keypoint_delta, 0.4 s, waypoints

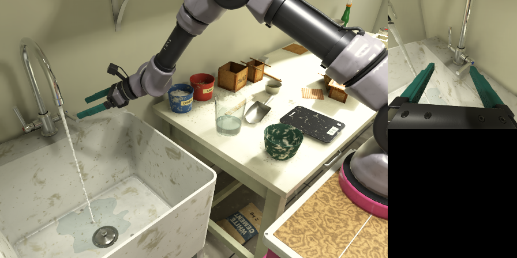R -338 532 841, -91 40 -1, -1 0 100, 79. Camera 966, 0 59 81, 100 0 0

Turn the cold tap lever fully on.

R518490495500499494498500503
